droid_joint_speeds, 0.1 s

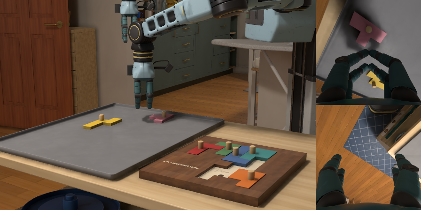R joints 98 40 -90 85 -85 96 136, 518 -213 1029, 1 -1 -100, 0 100 -1, 112, tips 19 -66 131, 19 66 131, -19 66 131, -19 -66 131. L joints 88 36 -108 88 -90 71 139, 497 154 856, 1 0 -100, 4 100 0, 0, tips 18 9 130, 19 -6 130, -19 -7 130, -19 7 130. Torso joints 690. Base. Camera 608 1587 1188, -11 -97 -23, -99 11 -1

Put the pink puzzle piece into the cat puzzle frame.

[0.00, 0.01, 0.00, 0.04, 0.00, 0.00, 0.03, 0.00, 0.000, 0.000, 0.000, 0.000, 0.000, 0.000, 0.000, 0.000, 0.000, 0.000, 0.000, 0.000, 0.18, 0.46, -0.04, 0.93, -0.17, 0.08, 0.48, 0.92, 0.005, 0.043, 0.005, 0.000, -0.049, 0.005, 0.000, -0.048, 0.006, 0.000, 0.047, 0.005, 0.000, 0.000, 0.000, 0.00]
